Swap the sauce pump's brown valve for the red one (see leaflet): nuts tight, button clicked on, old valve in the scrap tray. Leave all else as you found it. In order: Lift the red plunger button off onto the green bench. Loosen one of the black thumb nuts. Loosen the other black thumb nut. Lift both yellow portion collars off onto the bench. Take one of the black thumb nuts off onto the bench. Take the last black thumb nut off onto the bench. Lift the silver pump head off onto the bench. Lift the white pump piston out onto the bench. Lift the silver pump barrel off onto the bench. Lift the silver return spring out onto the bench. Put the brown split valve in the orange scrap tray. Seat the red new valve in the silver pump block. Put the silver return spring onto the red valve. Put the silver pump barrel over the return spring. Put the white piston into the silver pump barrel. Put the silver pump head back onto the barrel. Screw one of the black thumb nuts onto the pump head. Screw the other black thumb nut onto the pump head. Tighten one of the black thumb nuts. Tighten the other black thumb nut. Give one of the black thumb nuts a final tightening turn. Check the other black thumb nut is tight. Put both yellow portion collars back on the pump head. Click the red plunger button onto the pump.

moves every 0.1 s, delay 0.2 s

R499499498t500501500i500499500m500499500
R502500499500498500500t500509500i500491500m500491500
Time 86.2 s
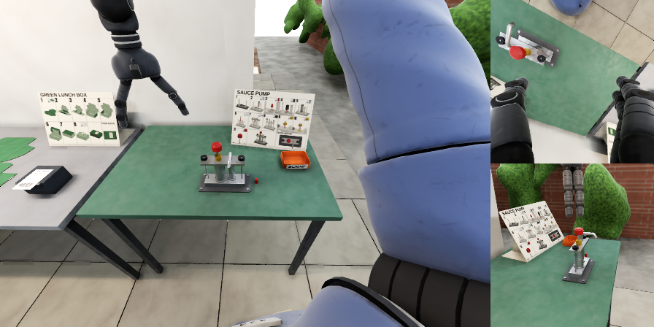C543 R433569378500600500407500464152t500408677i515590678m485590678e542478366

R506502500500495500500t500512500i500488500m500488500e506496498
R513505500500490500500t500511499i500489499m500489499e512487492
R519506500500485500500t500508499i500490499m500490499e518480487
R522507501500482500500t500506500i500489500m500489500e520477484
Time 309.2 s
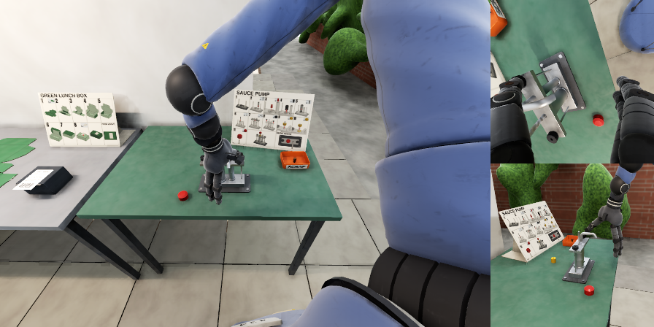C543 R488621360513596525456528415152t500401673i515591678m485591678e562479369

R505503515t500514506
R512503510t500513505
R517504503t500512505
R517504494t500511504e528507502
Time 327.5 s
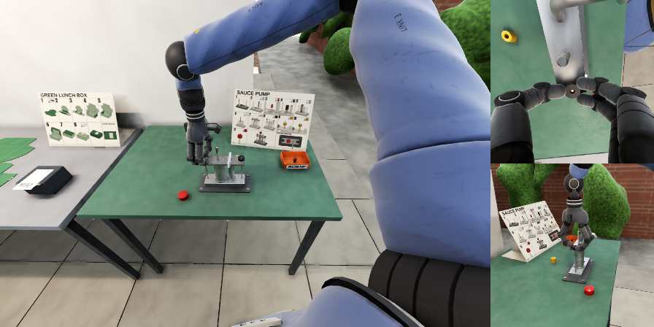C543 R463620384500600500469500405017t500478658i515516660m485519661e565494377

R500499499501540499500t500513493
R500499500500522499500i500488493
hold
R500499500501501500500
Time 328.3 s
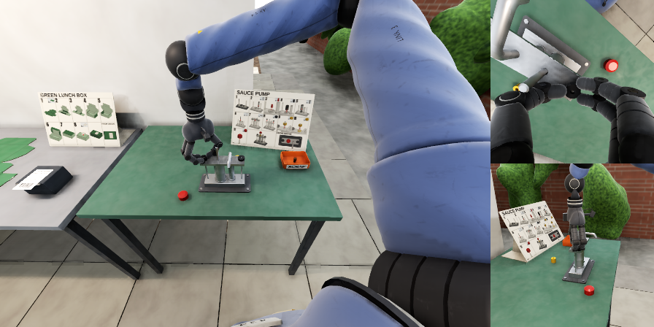C543 R463620384499600500413500450015t500479658i515515660m485519661e567499379

hold
hold
R499499499500500500500
Rt500512495
hold
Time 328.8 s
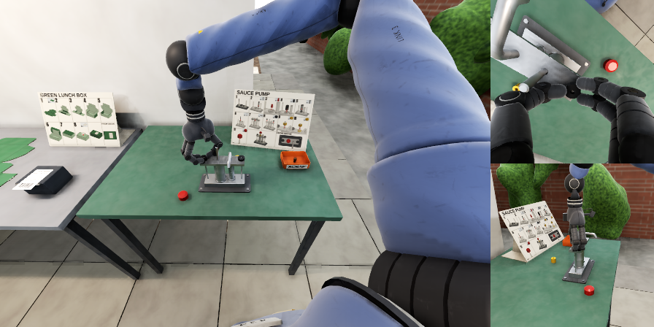C543 R463620384499600500414499450015t500479658i515515660m485519661e567499379

hold
Rt500510495i500490494m500486492
Rt500504498i500496498m500495497
Rt500499500i500501500m500501500
Rt500498500i500502500m500502500
Rt500497500i500504500m500504500
R500499498t500496500i500505500m500505500
Rt500490500i500513500m500509500
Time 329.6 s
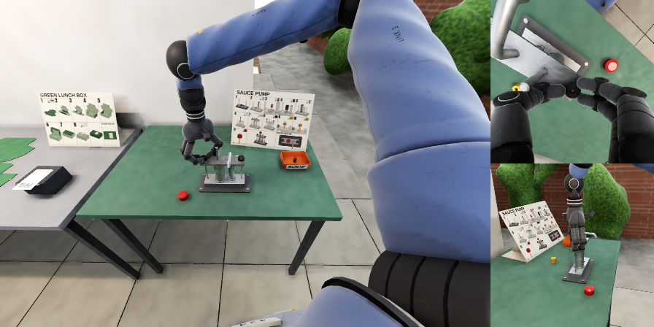C543 R463620384499600499414499450019t500477658i515517660m485520661e567499379

Rt500493501i500511500
hold
hold
Rm500501499
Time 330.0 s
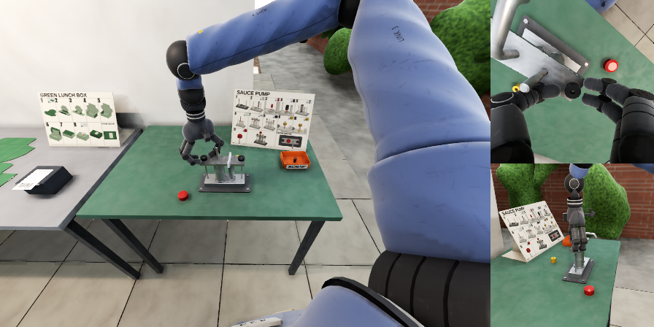C543 R463620384499600500414499450037t500469658i515528660m485528661e567499379

hold
Rt500501500
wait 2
R500490499501501499500
R501480500501499499500
R504475500500492500500
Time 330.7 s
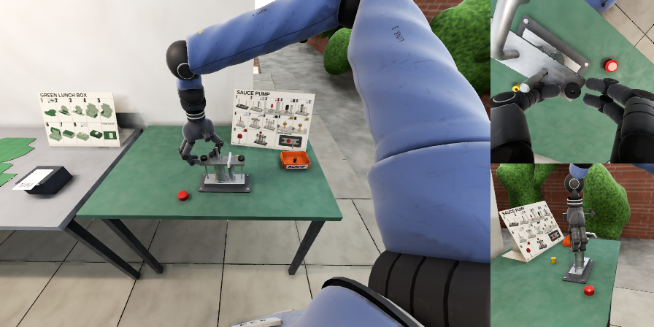C543 R463620384499600500414499450038t500469659i515530660m485530660e567499379

R508476499500486500500
R511481498500483500500e511487492
R511486499500482500500
R510488499500482499500
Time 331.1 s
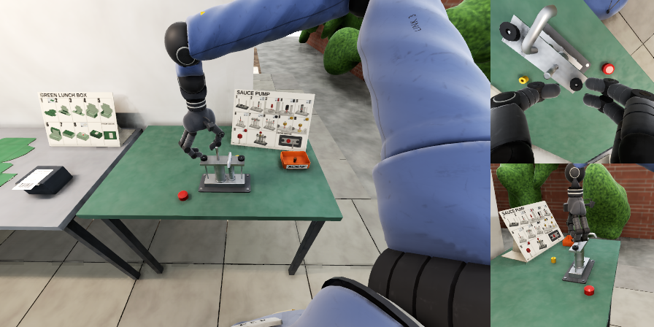C543 R466610384499600500422500438038t500469659i515530660m485530660e570494376

R511490499500482499500
R511491499500483500500
R511492498500483500500e511495495
R511493498500482500500e509493494
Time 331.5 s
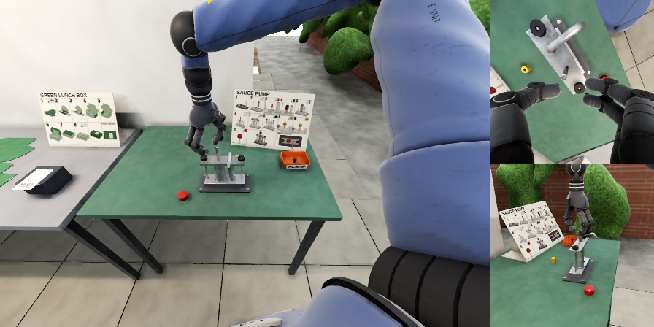C543 R471605384500600500442500418038t500469659i515530660m485530660e575489373

R510493498500482500500
R511494499500482500500
R511494499500482499500
R511495499500482499500
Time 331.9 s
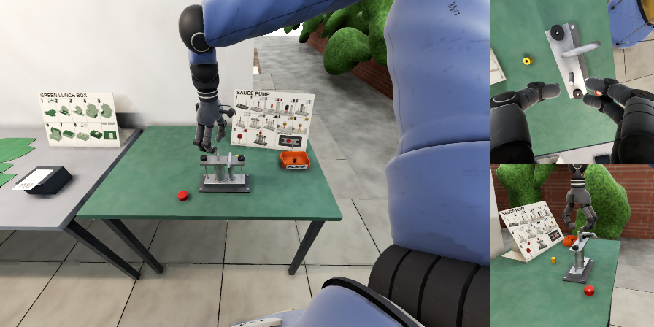C543 R476603384499600500467500406038t500469659i515530660m485530660e580486371

R510495498500482500500
R510496498500482500500e511497495
R511496499500482500500e510496494
R511496499500483500500
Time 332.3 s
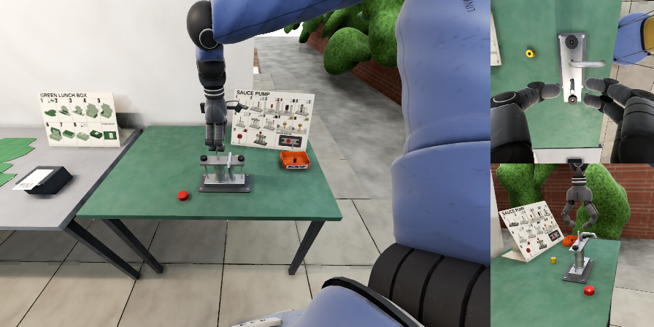C543 R482601384500600500495500400038t500469659i515530660m485530660e585485369

R511497498500483500500
R511498498500482500500
R511498498500482499500
R511498499500482499500e508497496
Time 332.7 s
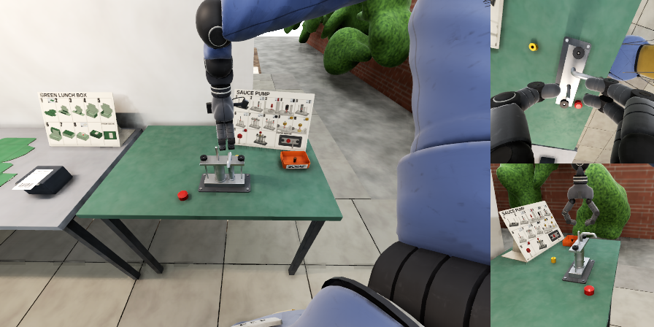C543 R487600384499600500522500403038t500469659i515530660m485530660e590483366

R510499499500482500500e510498496
R510500498501483500500e511500497
R511501498501483500500e511501497
R511502498500482500500
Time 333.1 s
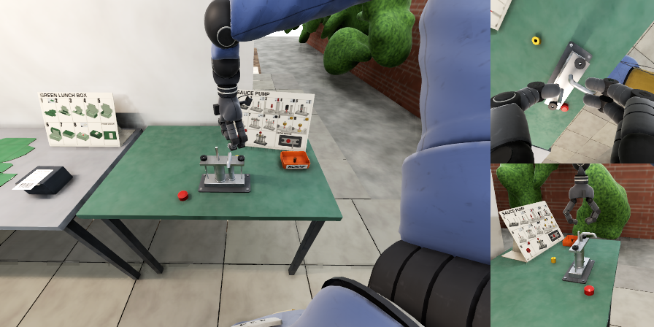C543 R492600384500600500549500413038t500469659i515530660m485530660e594482364

R511504499500482500500
R510507499500483500500
R510511499500484500500
R507519498500488499500e504509505
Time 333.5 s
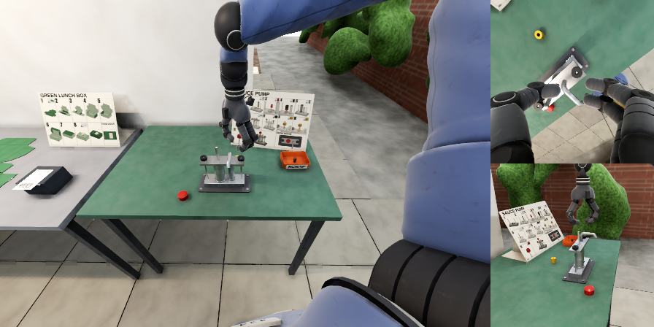C543 R497602384499600500571501430038t500469659i515530660m485530660e599482363

R504527498500493499500e499512508
R501531499500497500500e498516511
R500530499
R500519499
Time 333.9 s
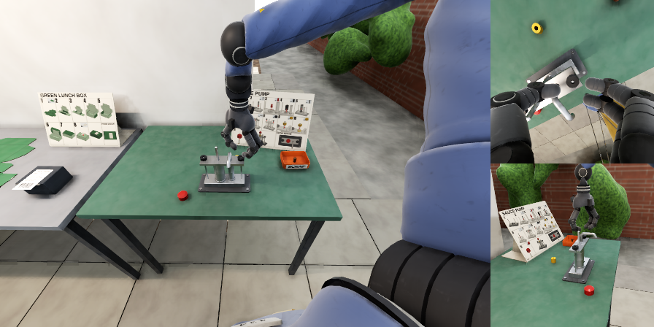C543 R500612384500600500581500442038t500469659i515530660m485530660e600486365

R499507498
hold
hold
hold
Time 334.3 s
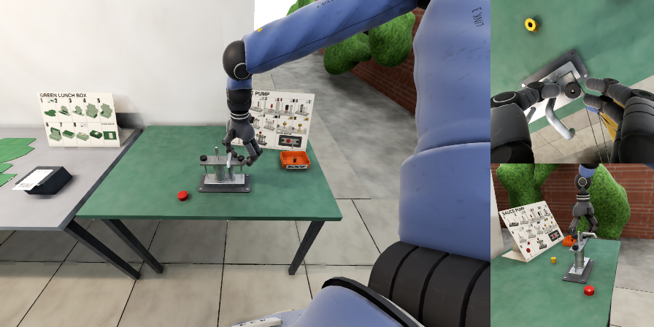C543 R500620384500600500581500442038t500469659i515530660m485530660e599491368

hold
Rt500504500i500495500m500496500
Rt500512500i500488500m500488500
Ri500488500
Rt500509500i500493500m500489500
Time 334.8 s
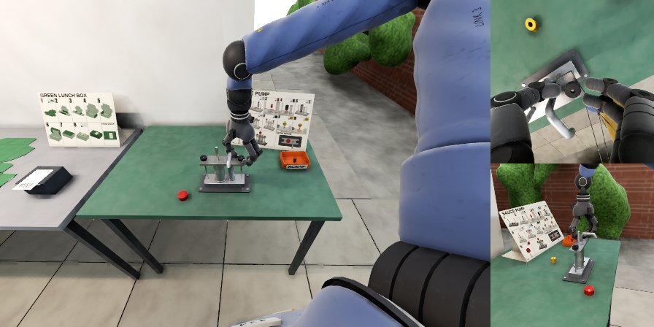C543 R500620384500600500581500442034t500472659i515527660m485528660e599491368

Rt500494499i500494499m500495500
Rt500499497i500497498m500498498
Rt500508493i500491495m500492495
Rt500518489i500485491m500486491
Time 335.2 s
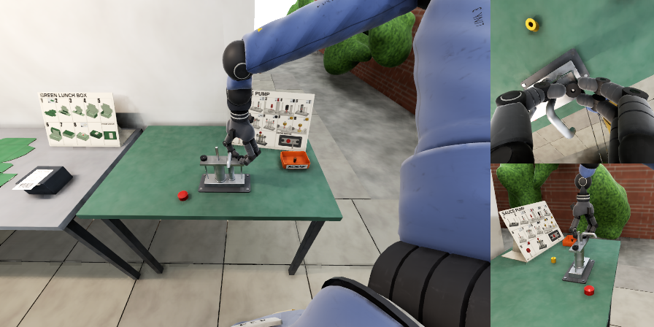C543 R500620384500600500581500442019t500476659i515518660m485518660e599491368

Rt500519489i500483490m500484491
Rt500520489i500480490m500482491
Rm500481491
Rm500481490
